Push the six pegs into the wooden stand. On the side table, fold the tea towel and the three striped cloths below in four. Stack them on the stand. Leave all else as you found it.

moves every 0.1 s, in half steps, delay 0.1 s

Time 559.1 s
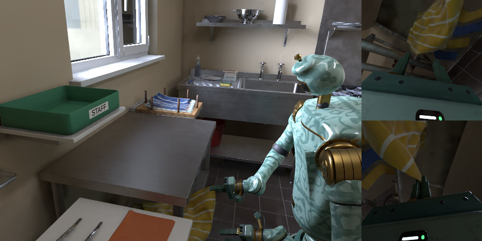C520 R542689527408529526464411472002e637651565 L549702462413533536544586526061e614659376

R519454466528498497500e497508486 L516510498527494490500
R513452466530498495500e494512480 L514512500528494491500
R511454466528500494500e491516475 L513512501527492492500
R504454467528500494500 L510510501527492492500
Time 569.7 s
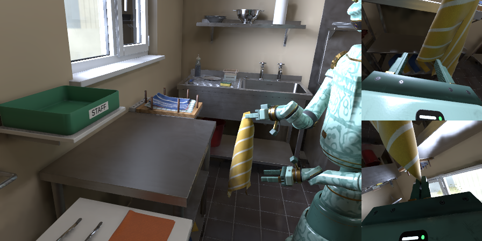C520 R581599547435533569424483437002e662606559 L602663518412527540544509590069e679615439

hold
hold
hold
hold
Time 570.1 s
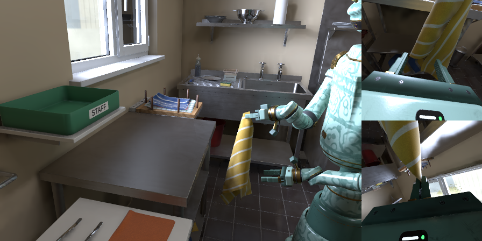C520 R581599546435533569424483437002e661606559 L601663518412527540544509590069e679615439

hold
hold
hold
hold
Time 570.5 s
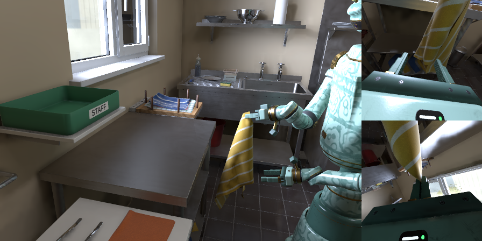C520 R581599546435533569424483437002e661606559 L601663518412527540544509590069e679615439

hold
hold
hold
hold
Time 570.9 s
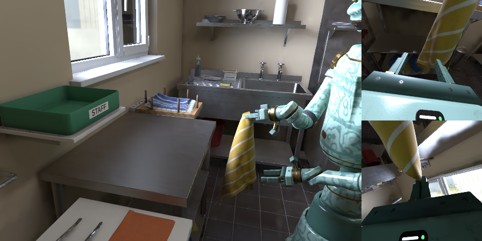C520 R581599546435533569424483437002e661606559 L601663518412527540544509590069e679615439

hold
hold
hold
hold
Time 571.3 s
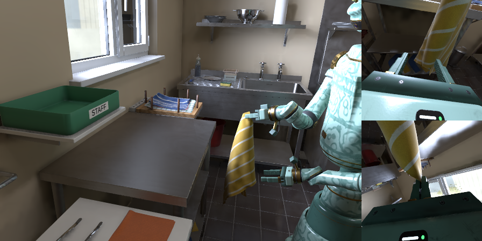C520 R581599546435533569424483437002e661606559 L601663518412527540544509590069e679615439

hold
hold
hold
hold
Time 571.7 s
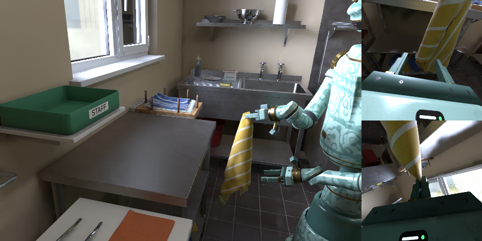C520 R581599546435533569424483437002e661606559 L601663518412527540544509590069e679615439

hold
hold
hold
hold
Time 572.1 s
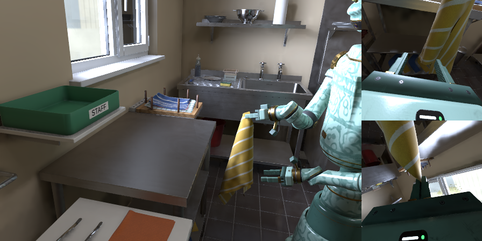C520 R581599546435533569424483437002e661606559 L601663518412527540544509590069e679615439

hold
hold
hold
hold
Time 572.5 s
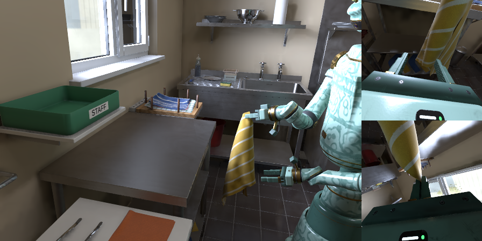C520 R581599546435533569424483437002e661606559 L601663518412527540544509590069e679615439

hold
hold
hold
hold
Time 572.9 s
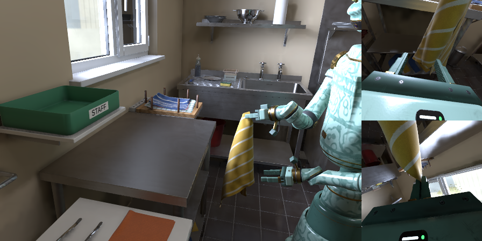C520 R581599546435533569424483437002e661606559 L601663518412527540544509590069e679615439

hold
hold
hold
hold
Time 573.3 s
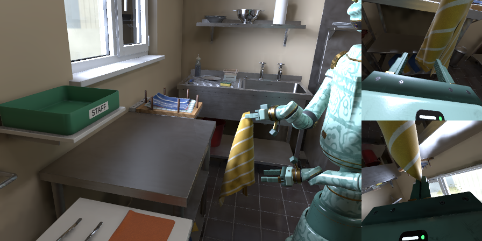C520 R581599546435533569424483437002e661606559 L601663518412527540544509590069e679615439

hold
hold
hold
hold
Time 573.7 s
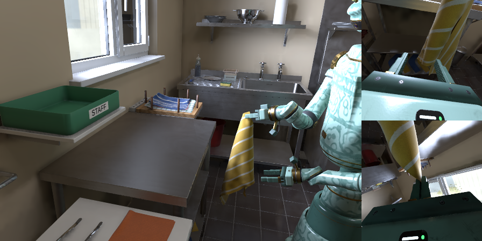C520 R581599546435533569424483437002e661606559 L601663518412527540544509590069e679615439

hold
hold
hold
hold
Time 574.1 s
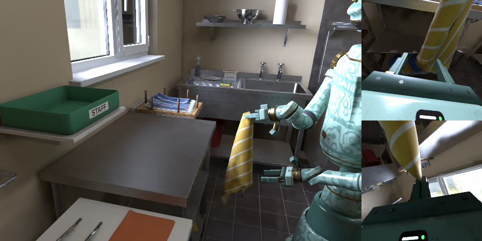C520 R581599546435533569424483437002e661606559 L601663518412527540544509590069e679615439

hold
hold
hold
hold
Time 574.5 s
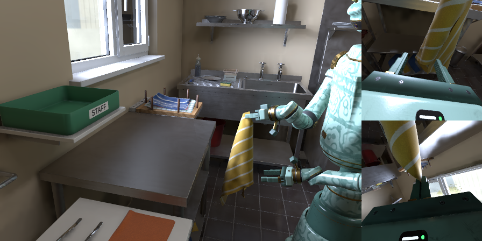C520 R581599546435533569424483437002e661606559 L601663518412527540544509590069e679615439

hold
hold
hold
hold
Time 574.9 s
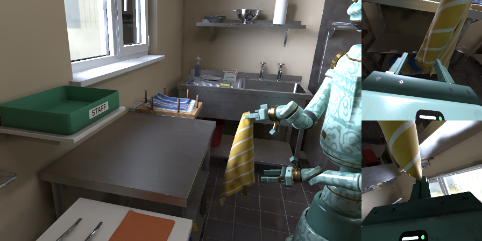C520 R581599546435533569424483437002e661606559 L601663518412527540544509590069e679615439

hold
hold
hold
hold
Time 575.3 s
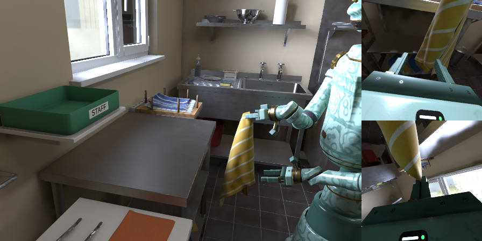C520 R581599546435533569424483437002e661606559 L601663518412527540544509590069e679615439

hold
hold
hold
hold
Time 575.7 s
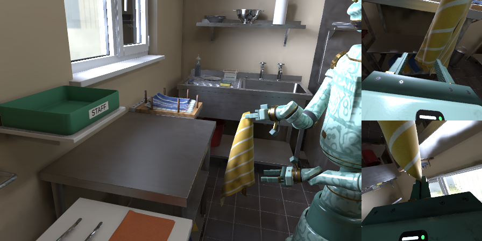C520 R581599546435533569424483437002e661606559 L601663518412527540544509590069e679615439

hold
hold
hold
hold
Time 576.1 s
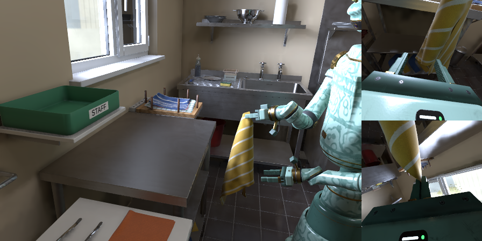C520 R581599546435533569424483437002e661606559 L601663518412527540544509590069e679615439

hold
hold
hold
hold
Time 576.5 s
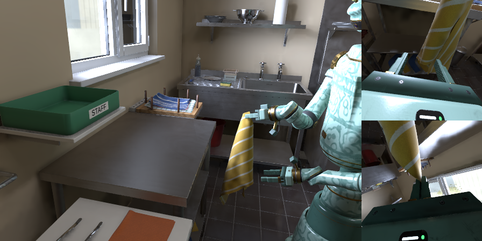C520 R581599546435533569424483437002e661606559 L601663518412527540544509590069e679615439

hold
R497494500496502504500 L499488501
R492488500490504507500 L497476500500500503500
R486482500486506512500 L496464502502500504500
R483480500483508515500 L493456502503500506500
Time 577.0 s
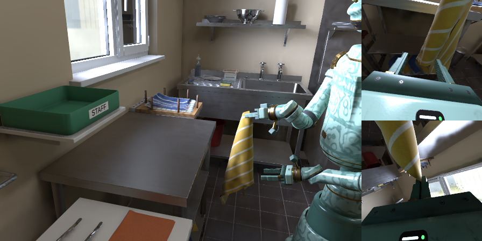C520 R580598546435534568424479439002e661606558 L601661518412526540544509589069e680614439

R483480500481510515500e483488489 L493452502503500506500
R483480500481510515500e479486496 L493454502503500506500
R484478499482508516500e480488495 L492454503503498506500
R484480499481508515500e483488495 L492454503
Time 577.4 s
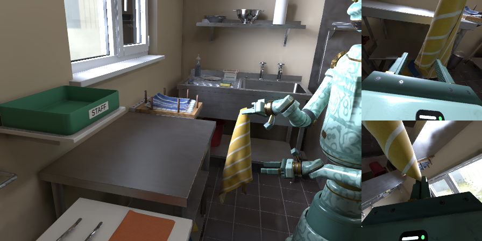C520 R576594546436536568423463448002e657604556 L599651518411522541543509590069e682614437

R486480500481510515500e482488496 L493454504502500504500
R486482500481510515500e483488495 L493456504503500506500
R486484497481510515500e484488496 L492458503503500506500
R486482497482510516500e483486498 L490456504503500506500
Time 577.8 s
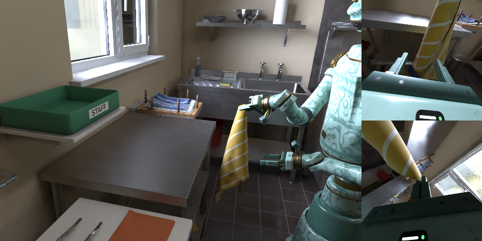C520 R573590546437539567425447460002e653601555 L598641519411519540543509590069e683614437

R487482499482510516500e486488495 L490458504503500506500
R487484499481510515500e487488493 L492458506503500506500
R487484499481510515500e484486496 L490458507503500506500
R487484499481510515500e482486499 L490458507502500507500
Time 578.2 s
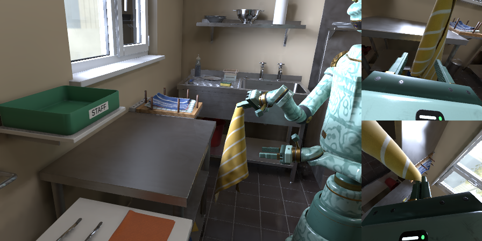C520 R569587546437541566429434474002e650598554 L595632520410515541542508590069e683614437

R489486497481510515500e483486498 L490460507502500507500
R489486497482510513500e487486493 L492460509503500506500
R491486497483510512500e487486496 L492464509
R493490499485508510500e487490499 L493470507502500504500
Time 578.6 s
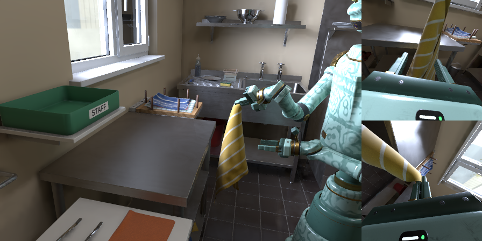C520 R567584546438543565436424489002e647595553 L593624522409510541542509590069e682614438

R494492500487506510500e490492499 L494476506502500504500
R496494499492506506500 L496482504
L497490503501500501500
R501498499499500501500
